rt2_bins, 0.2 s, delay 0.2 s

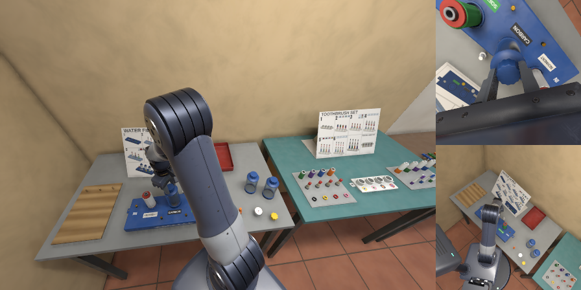R 459 17 164, 0 0 -100, -48 88 0, 37. Base. Camera 6 102 790, 58 -47 -67, -63 -78 0

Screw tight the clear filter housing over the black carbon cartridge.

0 128 128 128 128 128 126 136 128 128 128
